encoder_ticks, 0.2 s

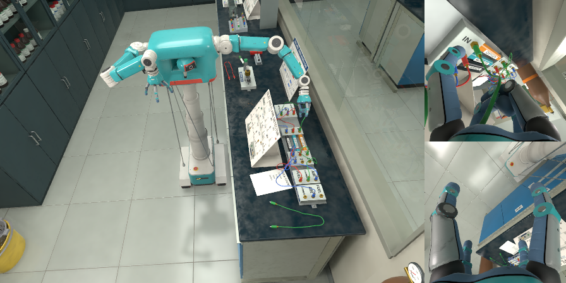R joints 86 40 -46 103 99 -115 -8, 401 -120 1290, 0 0 -100, 0 100 0, 126, tips 0 -73 123, 72 0 123, 0 72 123, -72 0 123. L joints 5 90 -49 62 -1 29 9, 381 746 998, 71 -3 -70, -7 99 -11, 0, tips 0 -17 96, 64 0 123, 0 17 68, -20 0 123. Torso joints 616. Base. Camera 1650 225 2226, -67 -4 -74, 3 100 -8
3023,2501,1520,3215,3175,742,1961,126,0,-73,123,72,0,123,0,72,123,-72,0,123,2106,3072,1493,2749,2038,2377,2153,0,0,-17,96,64,0,123,0,17,68,-20,0,123,616,0,0,2048

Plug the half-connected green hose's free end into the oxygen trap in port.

3023,2501,1520,3215,3175,742,1961,126,0,-73,123,72,0,123,0,72,123,-72,0,123,2130,3077,1452,2748,2074,2381,2304,0,0,-23,85,65,0,123,0,18,79,-21,0,123,616,0,0,2048
